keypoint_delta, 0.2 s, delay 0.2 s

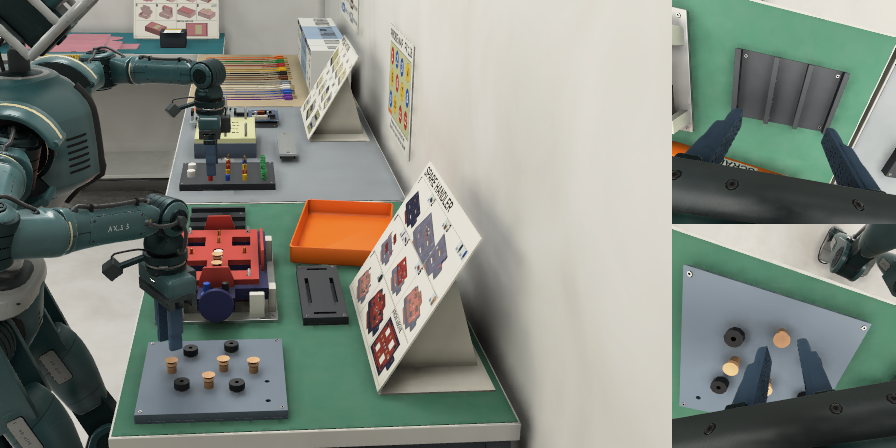R -255 702 1384, 0 100 0, -58 0 81, 30. L -271 624 2102, 2 100 0, -7 0 100, 86. Base. Camera 763, 1 34 94, 100 -2 0

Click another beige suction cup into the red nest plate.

R501507497498500500499500500 L500500500 B500500500
